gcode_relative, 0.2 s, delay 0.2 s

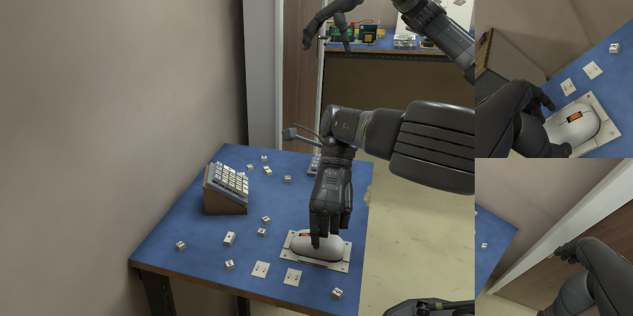R 508 -204 305, 1 0 -100, 100 -10 1, 96, tips 15 -12 123, 21 106 124, 4 106 125, -13 107 122, -28 104 102. L 428 272 52, 1 0 -100, 2 -100 0, 36, tips 15 -11 125, 15 -80 125, 6 -44 75, -10 -40 66, -22 -39 60. Base. Camera 355 844 560, 34 -80 -50, -93 -36 -5

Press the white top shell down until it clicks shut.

T2 G91 G1 X0.7 Y0.9 Z2.8 A0.0 B0.0 C0.0 S26.0
T2 M100 (thumb) -0.1 -3.4 0.0
T2 M100 (index) 0.0 3.1 0.0
